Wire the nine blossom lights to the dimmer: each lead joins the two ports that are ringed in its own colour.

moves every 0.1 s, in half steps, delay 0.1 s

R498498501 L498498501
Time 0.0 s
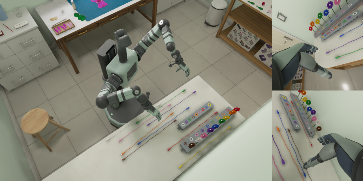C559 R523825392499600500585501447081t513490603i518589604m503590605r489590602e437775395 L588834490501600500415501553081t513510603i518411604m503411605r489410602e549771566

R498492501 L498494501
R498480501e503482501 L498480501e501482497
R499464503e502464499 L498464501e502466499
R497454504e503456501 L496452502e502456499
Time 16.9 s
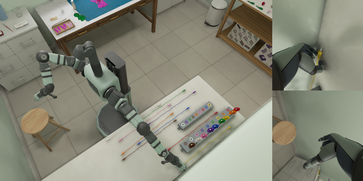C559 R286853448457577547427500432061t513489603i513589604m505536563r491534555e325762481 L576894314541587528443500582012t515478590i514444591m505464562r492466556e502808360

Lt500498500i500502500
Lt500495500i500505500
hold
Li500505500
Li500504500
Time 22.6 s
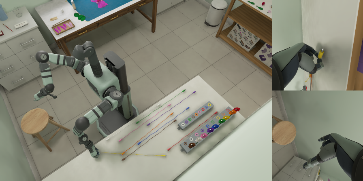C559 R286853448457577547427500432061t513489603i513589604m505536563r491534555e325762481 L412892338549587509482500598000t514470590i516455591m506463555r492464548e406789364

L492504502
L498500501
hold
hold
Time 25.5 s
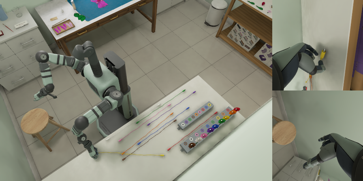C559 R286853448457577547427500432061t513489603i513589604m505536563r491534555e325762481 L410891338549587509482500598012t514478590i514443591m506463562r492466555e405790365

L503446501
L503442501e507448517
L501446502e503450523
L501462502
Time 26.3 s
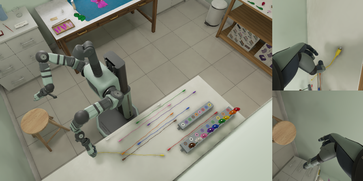C559 R286853448457577547427500432061t513489603i513589604m505536563r491534555e325762481 L411876338549587509483500598012t514478590i514443591m506463562r492466555e408775368

hold
hold
hold
hold
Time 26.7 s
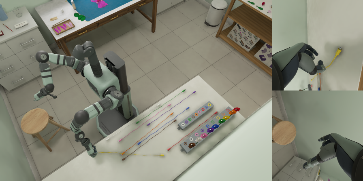C559 R286853448457577547427500432061t513489603i513589604m505536563r491534555e325762481 L411876338549587509483500598012t514478590i514443591m506463562r492466555e408775368

hold
hold
hold
hold
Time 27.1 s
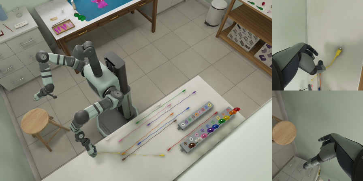C559 R286853448457577547427500432061t513489603i513589604m505536563r491534555e325762481 L411876338549587509483500598012t514478590i514443591m506463562r492466555e408775368

hold
hold
hold
hold
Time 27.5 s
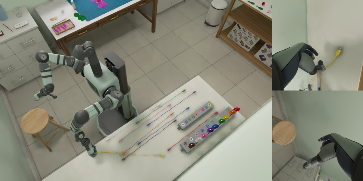C559 R286853448457577547427500432061t513489603i513589604m505536563r491534555e325762481 L411876338549587509483500598012t514478590i514443591m506463562r492466555e408775368

R500504504t500502501i500493502 L484500499500508500500
R498508505500502500500t500506501i500490498 L462500497499518498500
R497512506500504500500t500508500i500488493 L444502497498526496500
R496514509500504500500t500510496i500490489 L430502496498532496500
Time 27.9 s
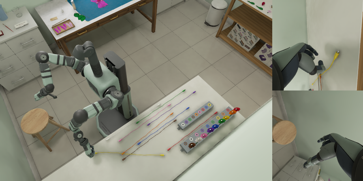C559 R285855449457577547426500433053t513492604i513579604m505536563r491534555e325762481 L405876338551586504492500600012t514478590i514443591m506463562r492466555e405776370

R497516511500504500500t500509494i500491489 L423502495496536497500
R497518511500504500500i500491493 L423504495496538497500
R495522512500506500500i501491497 L423504495498538496500
R494526514500506500500t500498491i501490500 L422502493498536496500
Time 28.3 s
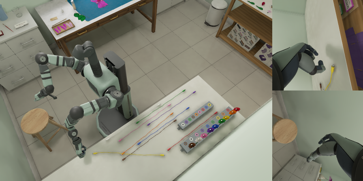C559 R284859451459577549424500435032t513507606i513566592m505536563r491534555e323765479 L388877336552584488519502598012t514478590i514443591m506463562r492466555e398779377

R492528515500506500500t499501488i500495500 L422504493498536496500
R492530515498506501500t500506491i501495500 L425504494498538496500
R493530517499508503500t501509494 L425502494496538497500e485520515
R493528517501508502500t501510497 L425502494496536497500e492528497
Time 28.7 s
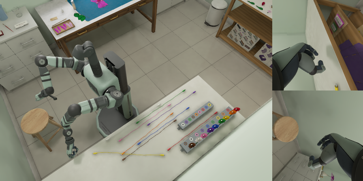C559 R282866455461577550420500439025t513509592i514558592m505536563r491534555e321769478 L370878334550582472546503589012t514478590i514443591m506463562r492466555e393783384

R492528515500506500500t501510499i500499500 L425504494498536496500e495530491
R492528515500506500500t500504500i500497499 L426504491498538496500e495528494
R492528515500506500500t501509497i502488494m500500498r500500498 L424504492499538498500e495524498
R492526515500506500500t500498500i500501500m500501500r501500500 L427504493499538498500e495526496
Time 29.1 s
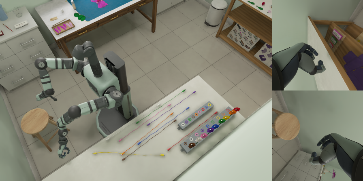C559 R280872458464577553417500444014t514519591i515555591m505536562r491534555e318775476 L352879332542580457569502572012t514478590i514443591m506463562r492466555e391788383

R494522514500506500500t500500501i499504502r500500501 L427502493496538497500e495528498
R497520511500506500500t500500501m500500501 L427502493496536497500
R497516508 L427502493498536496500
R497514508501504502500 L431502493498536496500
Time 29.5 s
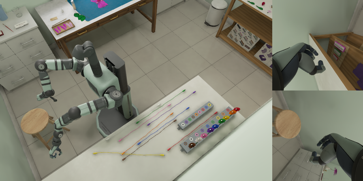C559 R278878461467577554415500447013t514521591i514556592m505537562r492534556e317779475 L334880330531578445586501550012t514478590i514443591m506463562r492466555e389794384

R497512508 L445502495499530498500
R498508505500502500500 L461502495500520500500
R501502502 L481500498500510500500
R503500501 L497498499498504501500
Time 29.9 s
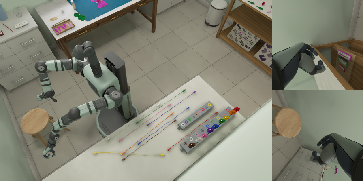C559 R277880462467577555414500449012t514522590i514556592m505536562r491534556e316782475 L322880329521577440594500533012t514478590i514443591m506463562r492466555e388799385

hold
L504498500
hold
hold
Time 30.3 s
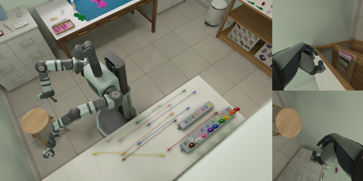C559 R277881462467577555414500449012t514522590i514556592m505536562r491534556e316782475 L322880329520577439595500532012t514478590i514443591m506463562r492466555e388799385

R504496500
hold
hold
hold
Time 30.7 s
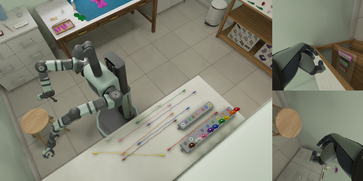C559 R277880462467577555414500449012t514522590i514556592m505536562r491534556e316782475 L322880329520577439595500532012t514478590i514443591m506463562r492466555e388799385

B499500503
B498501512
B496501526
R505496497 B493502539
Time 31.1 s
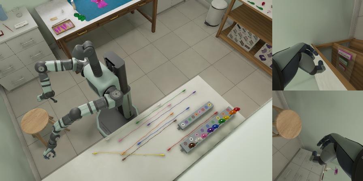C559 R278881459466577554415500447012t514522590i514556592m505536562r491534556e316782473 L326880327522577440594500534012t514478590i514443591m506463562r492466555e390799384

B490502551
B489503560
B488503566
B487503571
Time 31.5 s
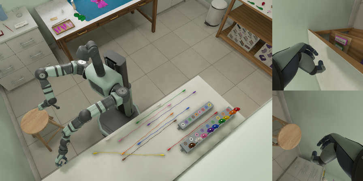C559 R286880435458577548425500434012t514522590i514556592m505536562r491534556e320782458 L355880313531577444587500549012t514478590i514443591m506463562r492466555e406799381

B486503573
B487503572
B488503569
B488503563
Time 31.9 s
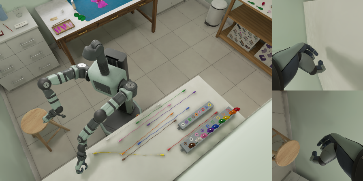C559 R302880407448577537442500419012t514522590i514556592m505536562r491534556e330782437 L396880303543577452574500567012t514478590i514443591m506463562r492466555e431799381

B490502554
B492502544
B494502532
B496501519
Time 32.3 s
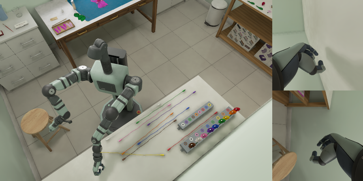C559 R316880390443577529455500411012t514522590i514556592m505536562r491534556e341782422 L426880302550577460562500578012t514478590i514443591m506463562r492466555e450799384

B499500509
B500501510
B499504520
B497506534
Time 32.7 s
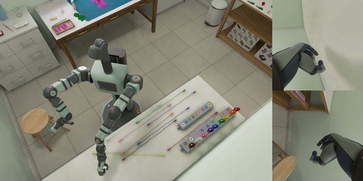C559 R320881385442577526459500409012t514522590i514556592m505536562r491534556e345782418 L434880302552577462559500581012t514478590i514443591m506463562r492466555e455800385

B496508547
B495510557
B495511565
B494512570
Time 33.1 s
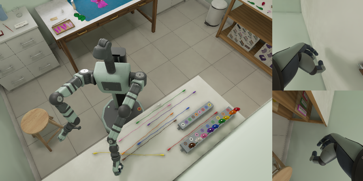C559 R341880368438577517473500404012t514522590i514556592m505536562r491534556e357782406 L466880304557577470546500589012t514478590i514443591m506463562r492466555e471799389

B494512572
B494512572
B495512570
B495512566
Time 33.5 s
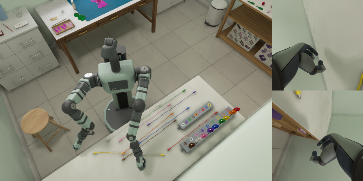C559 R373880350436577503495500400012t514522590i514556592m505536562r491534556e381782391 L509880314562577484525500597012t514478590i514443591m506463562r492466555e496799399

B495510558
B496508548
B497506537
B498504524
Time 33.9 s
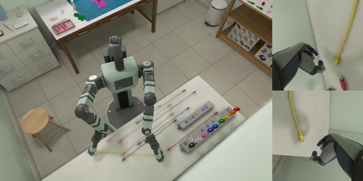C559 R401880341436577492512500401012t514522590i514556592m505536562r491534556e403782382 L541880329564577494509500600012t514478590i514443591m506463562r492466555e514799411

R498500501 B499502511
hold
hold
hold
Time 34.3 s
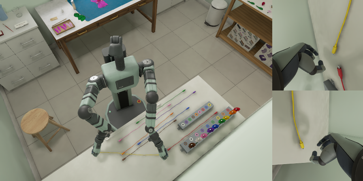C559 R406880340437577490515500401012t514522590i514556592m505536562r491534556e409782380 L546880332564577496506500600012t514478590i514443591m506463562r492466555e519799414

hold
hold
R506512503 L488512506
R512528505 L472528508e493536495
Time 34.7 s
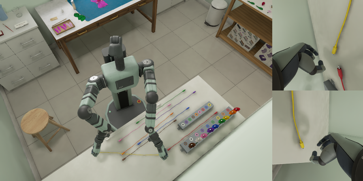C559 R406881340437577490515500401012t514522590i514556592m505536562r491534556e408782380 L546880332564577496506500600012t514478590i514443591m506463562r492466555e519799414

R514540506499500503500 L462540509499498498500e493548499
R514542506 L464542509e491554500
R512536505 L473534509e493546499
R509528504 L488522506e493536499
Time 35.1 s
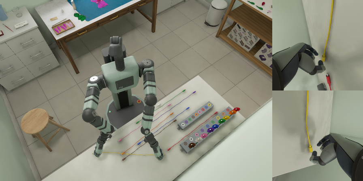C559 R408890341436576490515500401012t514522590i514556592m505536562r491534556e414790378 L538890333565576497505500600012t514478590i514443591m506463562r492466555e517808414

R505522504 L496516505500500500500e491530500
R502518504 L497514504e494526501
hold
L502500504
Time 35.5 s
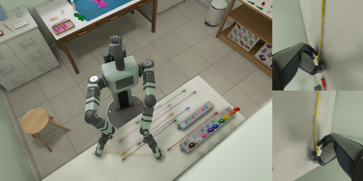C559 R409895341436576490515500401012t514522590i514556592m505536562r491534556e416794377 L537893334565576497504500600012t514478590i514443591m506463562r492466555e516813414

L502500504500500500500
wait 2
Rt500502500i500498500 Lt500499500i500501500
Rt501505500i501495500 Lt501495500i501504500
Ri501495500
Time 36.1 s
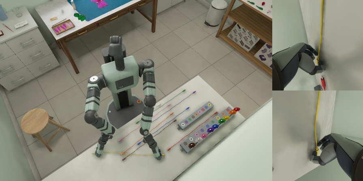C559 R409895341436576490515500401010t514523590i514556592m505536562r491534556e416795377 L537893334565576497504500600011t514477590i514443591m506463562r492466555e516813414

Ri500495500 Li500504500
Rt500502500i500495500 Li500504500
Ri501495500 Li500504501
Rt500502500i501495500 Lt500499501i500504501
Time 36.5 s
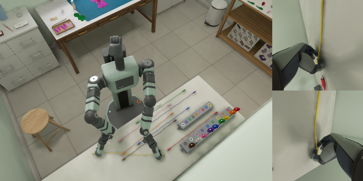C559 R409894341436576490515500401003t515527590i515549592m505536562r491534556e416795377 L537893334565576497504500600005t514473590i515448591m506463562r492466555e516813414

Rt500502500i501495500 Lt500498500i500504500
Rt500504500i501495499 L503500505t500497500i501505500
Rt500504500i500496499 Lt500496500i501505500
Rt500500499i500499499 Li501505500
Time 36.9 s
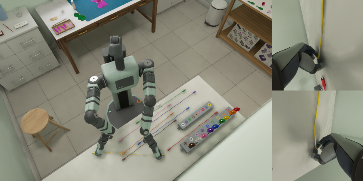C559 R409894341436576490515500401000t515530591i516545592m505536562r491534556e416795377 L537893334565576497504500600000t515471590i516453592m506463562r492466555e516813414

Rt500503498i500496498m500500499r500500499 Lt500501500i500501500
Rt500506497i501493497m500500497r500500497 Lt500497498i500503498r500500499
Rt500504498i501496498 Lt501494497i501506497m500500497r500500498
Rm500500497r500500498 Lt501493497i501507497r500500497
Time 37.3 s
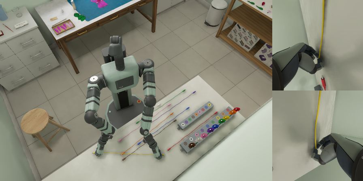C559 R409894341436576490515500401000t514529591i516544592m505536560r491534554e416795377 L537893334565576497504500600000t515470590i516454591m506463562r492466555e516813414

Rt501505498i501495497m500500497r500500498
Rr500500498 Lm500500497r500500498
Rt501506498i501494497m500500497r500500498 Lr500500498
Ri501495497r500500498 Lm500500497r500500498
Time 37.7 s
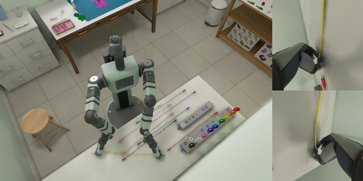C559 R409894341436576490515500401000t514529591i516544592m505536557r491534551e416795377 L537893334565576497504500600000t515470591i516455592m506463558r492466552e516813414

Rt501505498i501495498m500500498r500500498
Ri501495497m500501498r500501498 L500500504t501492496m500500498r500500498
R504490503t501506497i501494497 L498492505
R506478503501500497500i501493496r500501499 L496478505497498504500m500500498r500499498
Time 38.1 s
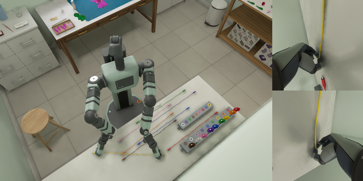C559 R409894341436576490515500401000t515530591i516544592m505537554r491534549e416795377 L537893334565576497504500600000t515470591i516455592m506463555r492466550e516813414

R511450503501500488500t500505498i500495497r500501499 L493454504491492509500t500493497m500500498
R514428506502500481500t500504498i500496498 L489434506488488515500t500495498i501504498
R520420508501502477500m500500501r500500501 L487426509483486520500t501496498m500500501r500499500
R522424507501502472500m500500502 L489428514481484524500t501496498r500499501
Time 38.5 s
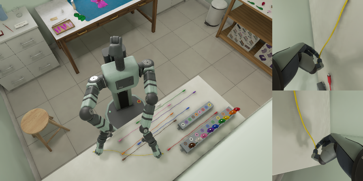C559 R412883341444582491515500401000t514529591i516544592m505537554r491536548e411784380 L534882334558581495498507600000t514470591i516455592m506463553r492465548e518803414

R523438506502502470500e428454531 L495442521482482525500m500500502
R525454505502502470500e433472528 L501454524482482525500
R525464505503502471500e440486524 L503464528479482524500
R526466507503502471500e445490524 L504468529479482524500
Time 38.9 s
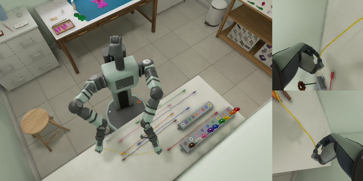C559 R418871342464593493513498401000t514529591i516544592m505537555r491535549e396773386 L533871338543590489482520596000t514470591i516455592m506463555r492464549e526790417

R527466509502502470500 L505468531481482524500
R525466509502502470500 L507468530481482524500
R524466508502500470500 L505468531480482526500
R525468505502500470500 L504468529480482526500
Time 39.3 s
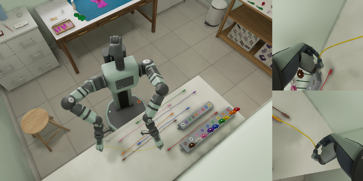C559 R424864344486599496511497401000t514529591i516544592m505537555r491535549e383771393 L533864344528594479465530589000t514470591i516455592m506463555r492464549e535783421

R525468505502502470500 L505470531481482524500
R526468507500502470500 L505472531481482524500e538492521
R524472508500502470500 L506472529479482524500
R524478508503502471500 L506476529479482524500
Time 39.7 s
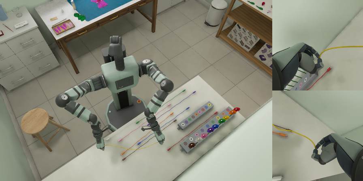C559 R430857344509600497509496400000t514529591i516544592m505537555r491535549e373773398 L533857350513594468447534578000t514470591i516455592m506463555r492464549e544779426

R522484507503502471500 L504484529482482525500
R521490505502502470500 L503490528482484525500
R519492506502502470500 L504494525479482524500
R519494506502502470500 L504498525479482524500
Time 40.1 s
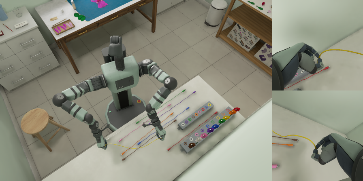C559 R436854345531595499507497400000t514529591i516544592m505537555r491535549e365779402 L534854355500589454431533564000t514470591i516455592m506463555r492464549e550778430

R521496505502500470500 L502498526481482524500
R522498507502500470500 L502496526481482524500
R519498506500502470500 L504496525479482524500
R519498506501502472500 L502496526479482524500e504508498
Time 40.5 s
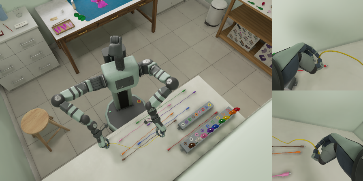C559 R441853346553585500505497400000t514530590i516544592m505537555r491535549e358787405 L534853360492580441418528549000t514470591i516455592m506463555r492464549e553780431

R520496508503502471500 L502498526480482526500e486492494
R520496508502502470500 L502498526480482526500e469480489
R519498506502502470500 L502496526479482524500e460480484
R521498505502502470500 L502496526479482524500e455482483
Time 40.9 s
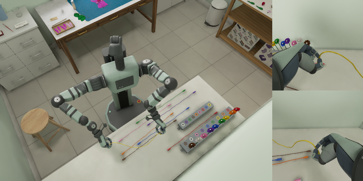C559 R446852347570571501503498400000t514530590i516544592m505537555r491535549e355794407 L534852365486567428408517534000t514470591i516455592m506463555r492464549e551779429

R521496505500502470500 L501498524481482524500e457488482
R519496506501502472500 L503496523481482524500e457494482
R517498507501500477500 L504498521483484520500e458494484
R512498505501500484500 L501498515489488514500e458492488
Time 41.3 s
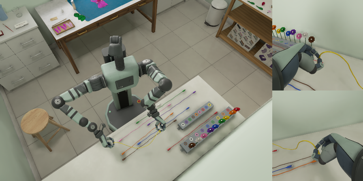C559 R450851348584554501501500400000t514530590i516544592m505537555r491535549e354799407 L534851369485553417402504520000t514470591i516455592m506463555r492464549e541776426

R506498503500500491500 L500498509495494507500
hold
hold
hold
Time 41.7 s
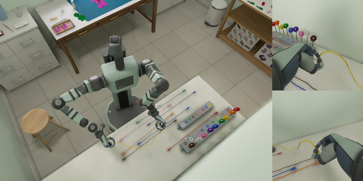C559 R452851348587549501501500400000t514530590i516544592m505537555r491535549e354800407 L534851370486550415401500517000t514470591i516455592m506463555r492464549e536775424

hold
hold
hold
L500498504498500501500
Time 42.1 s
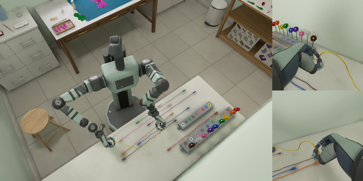C559 R452851348587549501501500400000t514530590i516544592m505537555r491535549e354800407 L534851370486550415401500517000t514470591i516455592m506463555r492464549e536775424

hold
B499503501
L501500502 B497513505
B494527509
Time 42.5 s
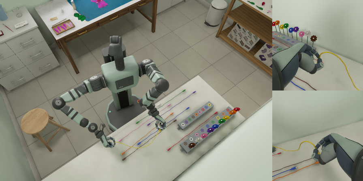C559 R452852348587549501501500400000t514530590i516544592m505537555r491535549e355800407 L535851371486550414401500516000t514470591i516455592m506463555r492464549e536775425

B491540514
B488549518
B486555520
B486558520
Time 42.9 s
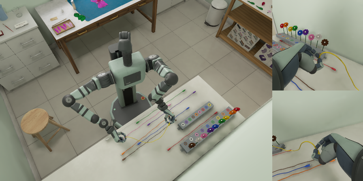C559 R475851359587550505506500400000t514530590i516544592m505537555r491535549e372799412 L557851386490549414401500512000t514470591i516455592m506463555r492464549e553775437

B486556519
B487550518
B490541515
B493530511
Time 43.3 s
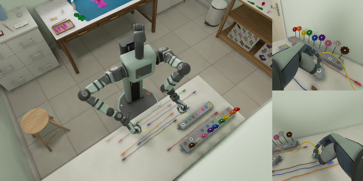C559 R503851375586549510512500401000t514530590i516544592m505537555r491535549e397800422 L583851406495549413400500506000t514470591i516455592m506463555r492464549e575775457

B496517506
B499507503
B500511504
B499524509
